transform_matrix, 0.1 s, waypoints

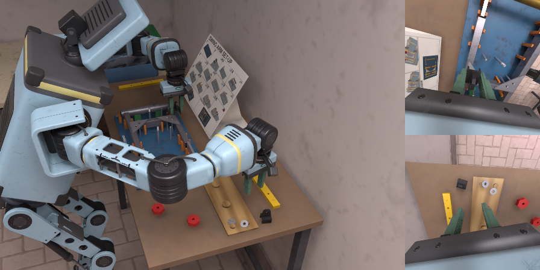R 571 -418 127, 0 1 -100, -96 -29 0, 42. L 455 56 141, -1 1 -100, -100 -4 1, 27. Base. Camera 96 -1270 1036, 27 76 -60, 95 -32 2
right matrix: 0.287 -0.958 -0.004 0.571 -0.958 -0.287 0.012 -0.418 -0.013 0.001 -1.000 0.127; gripper: 0.042
left matrix: 0.036 -0.999 -0.006 0.455 -0.999 -0.036 0.006 0.056 -0.007 0.006 -1.000 0.141; gripper: 0.027
base: 0.000 0.000 0.000

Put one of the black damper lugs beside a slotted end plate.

right matrix: 0.234 -0.972 0.002 0.587 -0.972 -0.234 0.008 -0.441 -0.007 -0.004 -1.000 0.090
left matrix: 0.075 -0.997 -0.001 0.471 -0.997 -0.075 0.002 -0.011 -0.002 0.001 -1.000 0.110; gripper: 0.000
base: 0.001 -0.001 0.000
